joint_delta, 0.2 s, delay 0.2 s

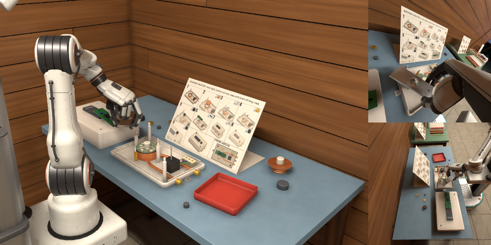R joints -51 -2 115 -65 93 89, 433 240 154, 4 3 -100, 61 -79 0, 43, tips 22 34 176, 34 99 178, 9 99 177, -15 61 80, -31 60 72. Torso joints 441. Base. Camera -384 -929 787, 64 65 -41, 72 -70 2

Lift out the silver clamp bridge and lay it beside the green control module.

R480452550534327403485t504542486i497478494m499477492r500500500l501500500 B500500500
